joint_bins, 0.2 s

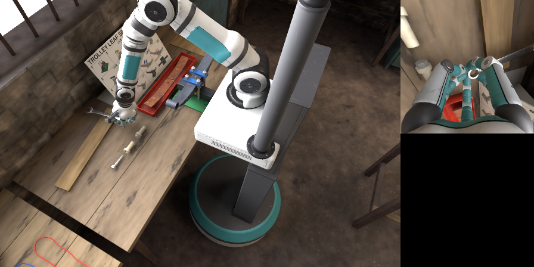R joints -19 44 115 -16 5 97, 558 165 899, 27 6 -96, 46 -89 7, 17, tips 0 -9 142, 15 -9 144, 14 25 148, -8 9 143, -7 -2 142. Torso joints 811. Base. Camera -76 649 1923, 24 -48 -85, -90 -44 0

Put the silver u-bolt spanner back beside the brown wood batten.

128 129 128 108 127 147 3 128 128 128 128 128 128 128 128 128 128 128 128 128 128 128 128 128 128 128
